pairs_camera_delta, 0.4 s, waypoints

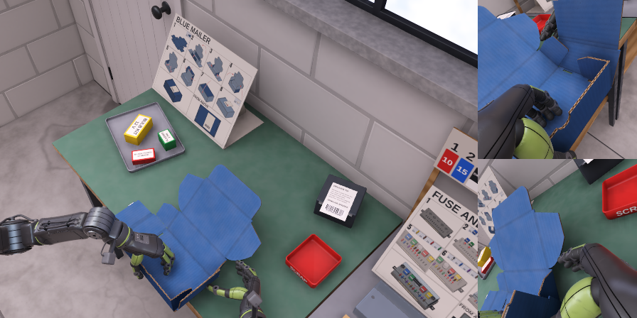R -35 304 1165, -76 -25 60, 65 -37 67, 95, tips 16 -6 124, 20 104 124, 4 104 125, -13 104 122, -28 103 103. L -231 308 1225, 4 81 58, -97 16 -15, 54, tips 16 -10 124, 21 -78 125, 4 -79 124, -12 -73 120, -28 -76 109. Base. Camera 2012, 0 -64 -77

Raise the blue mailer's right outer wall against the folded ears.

R: position x=-24 y=-14 z=+5 rotation rx=+5.3 ry=-9.8 rz=-3.6 grip=-1 thumb thumb_x=+2 thumb_y=+0 thumb_z=+0 index index_x=+1 index_y=-1 index_z=+0 middle middle_x=+0 middle_y=+0 middle_z=+0 ring ring_x=+0 ring_y=+0 ring_z=+0 little little_x=+0 little_y=+0 little_z=+0 | L: position x=-3 y=+8 z=+7 rotation rx=-1.2 ry=-1.0 rz=+1.2 grip=-1 thumb thumb_x=+0 thumb_y=-1 thumb_z=+0 index index_x=+0 index_y=+1 index_z=+0 middle middle_x=+0 middle_y=+0 middle_z=+1 ring ring_x=+0 ring_y=-1 ring_z=+1 | base forward=+0 left=+0 turn_left=+0.0
